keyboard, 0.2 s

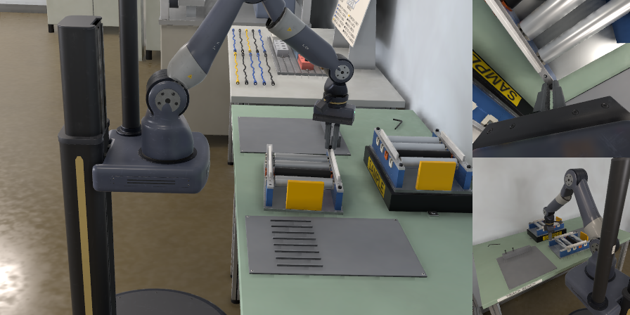R 298 682 1684, 0 100 0, -95 0 30, 9. Base. Camera 756, 2 40 92, 100 -4 0

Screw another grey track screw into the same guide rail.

> e25 x8
